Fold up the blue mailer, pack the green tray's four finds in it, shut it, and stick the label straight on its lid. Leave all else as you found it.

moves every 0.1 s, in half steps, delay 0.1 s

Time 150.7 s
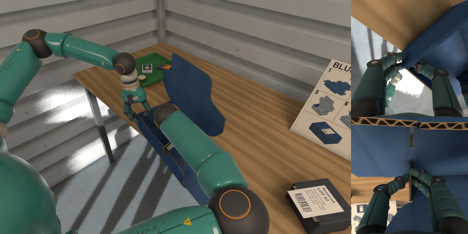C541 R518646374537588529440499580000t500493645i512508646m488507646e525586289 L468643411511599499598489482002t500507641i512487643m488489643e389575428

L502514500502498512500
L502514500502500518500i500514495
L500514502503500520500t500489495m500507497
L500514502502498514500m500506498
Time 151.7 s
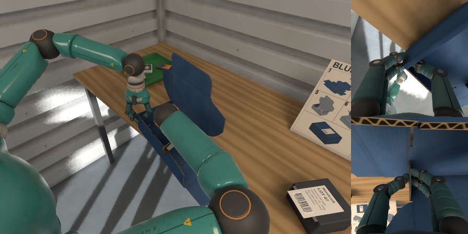C541 R518646374537588529440499580000t500493645i512508646m488507646e525586289 L468643411498600501598502482000t500507642i512490644m488492643e396574426

R500508498t500499500i500501500m500501500
R500504500t500498500i500502500m500502500
Rt500497500i500503500m500503500
Rt500496500i500504500m500504500
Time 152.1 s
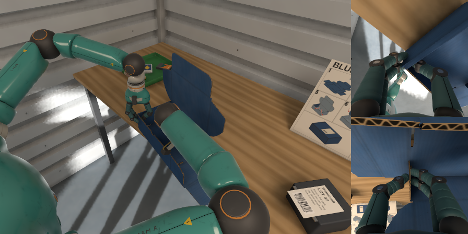C541 R518646374536589527440500580001t500491645i512510647m488509646e525586289 L468643411498600501598502482000t500507642i512490644m488492643e396574426

Rt500487500i500512500m500512500
R502500502i500510500
hold
R500494500
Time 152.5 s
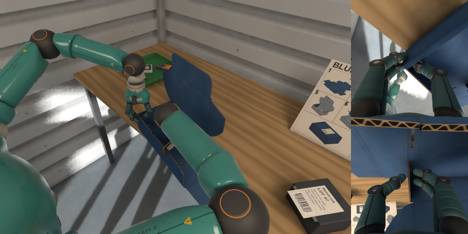C541 R518647374536589527440500580022t500480645i512519647m488519646e524586289 L468643411498600501598502482000t500507642i512490644m488492643e396574426

R489468493
R480442484
R476428483
R474430489500498502500t500503500i500496500m500497500
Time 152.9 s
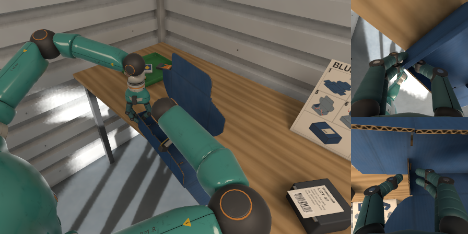C541 R515638371536589527440500580026t500477645i512521647m488521646e524581287 L468643411498600501598502482000t500507642i512490644m488492643e396574426

R474446519503488510500t500504500i500495500m500496500e492474499
R476464547506480517500i500495500
R478480565507478521500t500504500i500495500m500496500
R479488571509476523500t500504500i500495500m500496500
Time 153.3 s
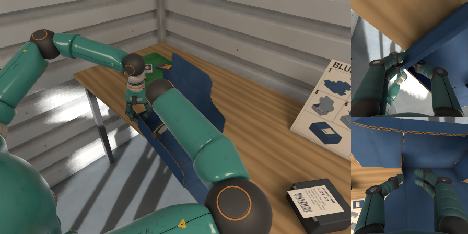C541 R509627377525591533433492573019t500481645i512516647m488518646e522579290 L468643411498600501598502482000t500507642i512490644m488492643e396574426

R481492573509474523500i500495500m500496500 Li500515494
R481492573509474523500t500504500i500495500m500496500
R478494577509476523500t500504500i500495500m500496500
R472498584511476521500i500495500m500496500e483520559
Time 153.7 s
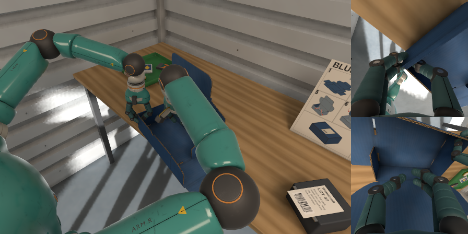C541 R505625391505591541424477561011t500485645i512511647m488514646e521582297 L468643411498600501598502482000t500507642i512490644m488492643e396574426

R467504587508478519500t500504501i500495500m500496501
R465506587508482517500t500504501i500495500m500496501
R463510587508484515500t500504500m500495500
R462514585506484513500t500505500m500494500
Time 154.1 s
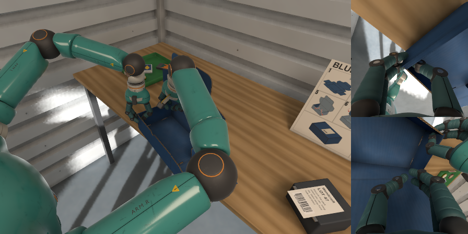C541 R496625412482587546420460544000t500490646i512505647m488509647e514589315 L468643411498600501598502482000t500507642i512490644m488492643e396574426

R466518569505490509500t500506498i500495498m500495498
R476524547502496504500t500513494i500490495m500490495
R491516523t500519489i500485492m500485492
R499508508t500514493i500489495m500489495
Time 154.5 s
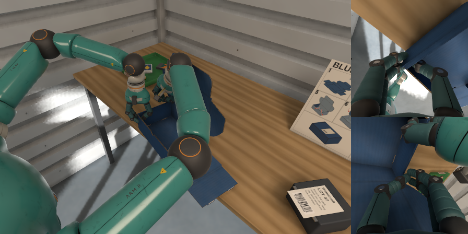C541 R489629425474585546419455538000t500495645i512503646m488504646e508593325 L468643411498600501598502482000t500507642i512490644m488492643e396574426

R502502502t500506497i500495498m500495498
Rt500499500i500500501m500501500
Rt500499500i500501500m500501500
hold
R500500500
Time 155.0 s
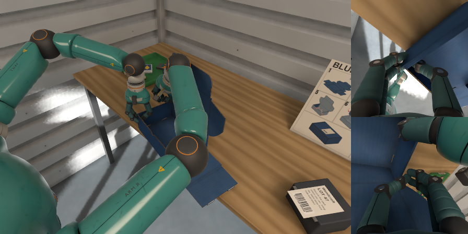C541 R489629425475585546419455538000t500495644i512503646m488504646e507594325 L468643411498600501598502482000t500507642i512490644m488492643e396574426

Ri500499499
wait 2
R500512502i500499500m500499500
R502522502e503504496
R502526500
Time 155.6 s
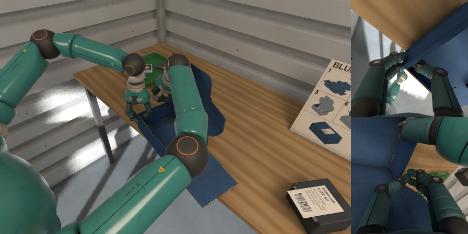C541 R489630425475585546419455538000t500495644i512503646m488504646e507594325 L468643411498600501598502482000t500507642i512490644m488492643e396574426

R500520500t500502500
R500520502 Li500516493m500506498
R500518502
R502518502i500499500
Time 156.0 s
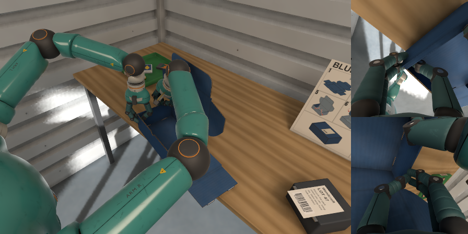C541 R489634425474585547419455538000t500495645i512503646m488504646e508595324 L468643411498600501598502482000t500507642i512490644m488492643e396574426

Rt500509496i500493497m500493497
R500516502498500500500t500516491i500486494m500487494
Rt500519488i500483492m500484492
Rm500485492
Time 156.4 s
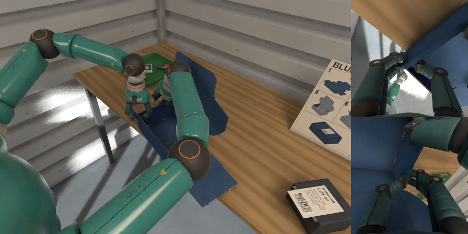C541 R489635425474585547419455538000t500497644i512502645m488503646e508596324 L468643411498600501598502482000t500507642i512490644m488492643e396574426

R499516504t500517490i500486493
R499518504t500516490i500486492
R499522504
R499526504
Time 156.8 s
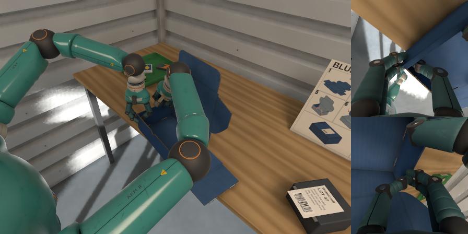C541 R489635425474584547419455538000t500500642i512501645m488501645e508596324 L468643411498600501598502482000t500507642i512490644m488492643e396574426

R497524504t500514492i500485493
Rt500510495i500488495m500489495
Rt500506497i500491496m500492496
Rt500502499i500494498m500496498
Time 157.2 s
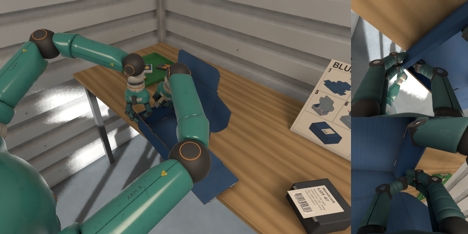C541 R489636425474584548419454537000t500500641i512500645m488502645e509597324 L468644411498600501598502482000t500507642i512490644m488492643e396574426

Rt500499502i500497500m500499500
Ri500499500
Rt500499501i500498499
Ri500497499
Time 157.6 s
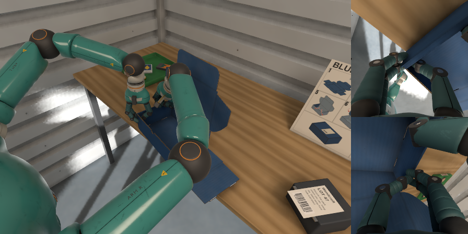C541 R489636425474584547419454538000t500500642i512501646m488504646e509597324 L467644411498600501598502482000t500507642i512490644m488492643e396574426

R496524502
R498528502t500499501
R498530502
R498534500
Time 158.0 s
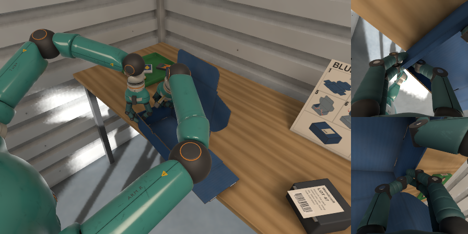C541 R489636425474584548419454537000t500499642i512501645m488504646e509597324 L468644411498600501598502482000t500507642i512490644m488492643e396574426

R500536500
hold
R498536502
hold
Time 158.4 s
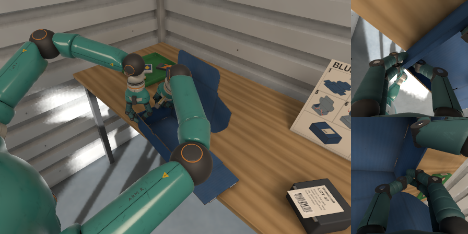C541 R490636425474584549419454537000t500499642i512501645m488505646e509597323 L468644411498600501598502482000t500507642i512490644m488492643e396574426

hold
L502510500t500493497i500510496m500503499
L502508500t500499500i500502500m500501500
Lt500501500i500499500m500499500
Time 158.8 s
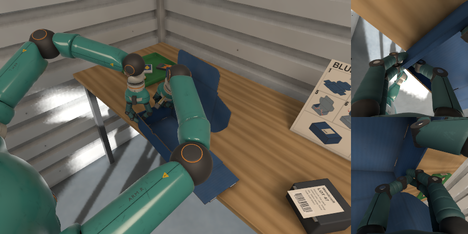C541 R489636425474583549419454537000t500499642i512501645m488505646e509597323 L468643411498600501598502482000t500507642i512489644m488492643e396574426

L500506500t500502500i500498500m500497500
Lt500504500i500497500m500496500
Lt500508501i500494501m500493501
L502504502t500512502i500492502m500491502
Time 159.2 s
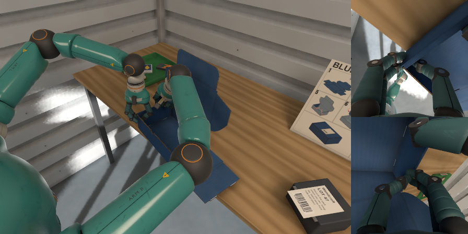C541 R489636425474583549419453537000t500497643i512501645m488506646e509597323 L467644411498600501598502482009t500512643i512485644m488488644e396574426

Lt500513502i500490502m500490502
Lt500511502i500492502m500492502
Lt500508502i500498501
Lt500505501i500502500m500499501
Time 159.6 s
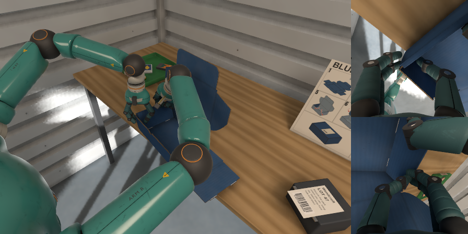C541 R489637426474583549420453537000t500497643i512501646m488507647e509598324 L468644411498600501598502483032t500525645i512476647m488478646e396574426

Lt500503501
Lt500500501
Lm500501500
Lt500497500
Lt500497499
Lt500496499
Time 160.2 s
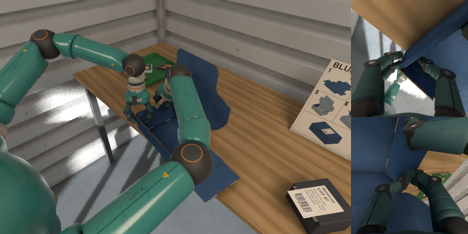C541 R489637426474583549420453537000t500497643i512501646m488508647e509598324 L468644411498600501598502483031t500527646i512478646m488479647e396574426

Lt500496499
Lt500495499
hold
Lt500496499
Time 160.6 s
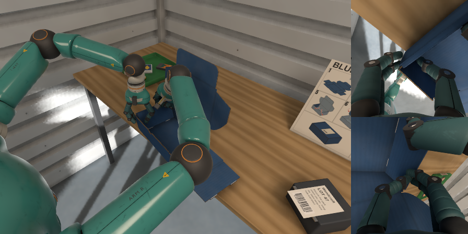C541 R489637425474583549420453537000t500497643i512500646m488509647e509598324 L468644411498600501598502483027t500523646i512478646m488479647e396574426

L501502504
hold
hold
L500502502500502500500t500500499i500499500m500499500
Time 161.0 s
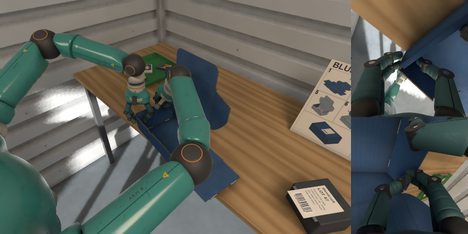C541 R489637425474583549419454537000t500497643i512500646m488509647e509598324 L468644411498600501598502483027t500522645i512478646m488479647e396574426

L499502504502510498500t500502500i500498500m500498500
L499502506506520497500t500504500i500496500m500496500
L499502506508522497500t500505500i500496500m500496500
L501502506510520497500t500503500i500499500m500498500
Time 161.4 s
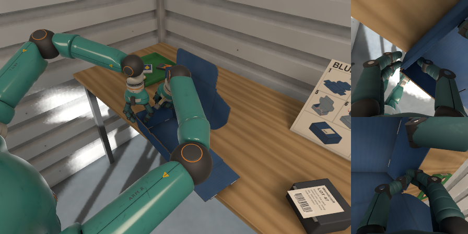C541 R489637425474584549419454537000t500497643i512500646m488509647e509598324 L467644412500600505596502471033t500526645i512475646m488476647e395574426

L503500508509520495500
L507500505509522495500t500497500i500503500m500502500
L509502505509524495500m500503499
L511502505509526495500t500492498i500506498m500507498
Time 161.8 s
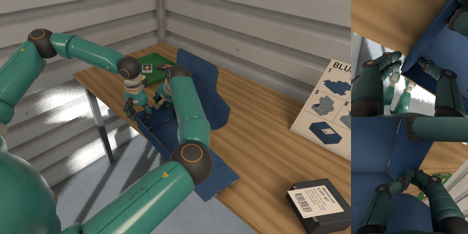C541 R489637425474584548419454537000t500497643i512500646m488509647e509598324 L468644413505599512590501456032t500525645i512477646m488476647e394574427

L509502505509528495500t500488496i500509497m500511497
R500526498 L509502505509530495500t500501500i500500501m500499500
R502512500 L509500507509532493500t500498500i500501501m500503500
R504496498 L509500507509536491500t500495499i500504499m500507498e482498504
